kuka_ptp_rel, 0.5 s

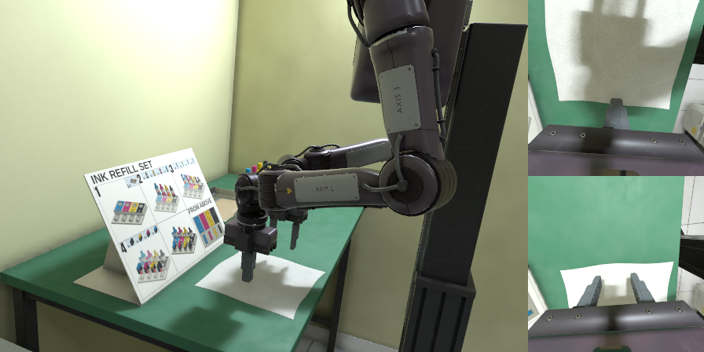R joints -18 11 -34 99 8 -79 -58, 284 -75 59, 0 -1 -100, -100 6 0, 51. L joints -21 10 -19 101 -10 -77 118, 296 138 54, -1 0 -100, -100 6 1, 0. Torso joints 945. Base. Camera -4 903 499, 34 -91 -25, -93 -37 9

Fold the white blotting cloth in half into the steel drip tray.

R: PTP_REL {A1 1.36, A2 -1.05, A3 -0.96, A4 -4.47, A5 0.00, A6 2.77, A7 0.71}
L: PTP_REL {A1 0.79, A2 0.14, A3 0.37, A4 -4.23, A5 0.38, A6 4.06, A7 -0.83}
L: GRIP(49.6)
